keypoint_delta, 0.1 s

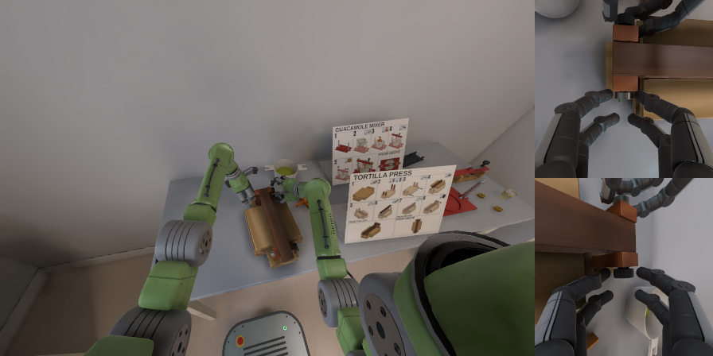R 44 636 513, -49 67 56, -20 -71 68, 34, tips 18 -25 147, 18 25 147, -18 24 147, -18 -24 147. L -80 639 475, 32 95 0, 28 -9 -96, 28, tips 18 21 146, 18 -23 147, -18 -13 143, -18 14 143. Base. Camera 730, 0 74 68, 100 0 0

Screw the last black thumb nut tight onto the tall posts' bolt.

R503512492492480525496478510t500500500i500500500m500501500r500500500 L497500512507490472505503479t500501500i500501500m500492502r500509503 B500500500
